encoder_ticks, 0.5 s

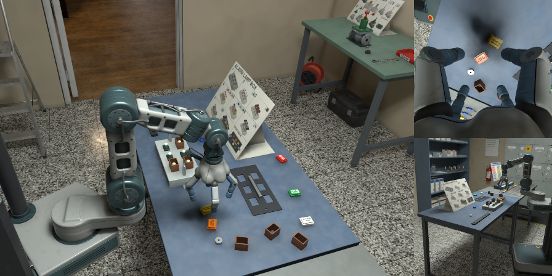R joints 33 -6 -6 126 0 59 6, 446 -213 145, 0 0 -100, 84 -55 0, 100, tips 0 -59 157, 59 0 158, 0 60 158, -59 0 157. Torso joints 595. Base. Camera -168 -845 1045, 54 59 -60, 75 -66 3
2418,1982,1983,3484,2048,2724,2121,100,0,-59,157,59,0,158,0,60,158,-59,0,157,595,0,0,2048

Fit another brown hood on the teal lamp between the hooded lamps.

2418,1982,1982,3484,2048,2724,2121,101,0,-60,157,59,0,158,0,60,158,-59,0,157,595,39,-5,1873
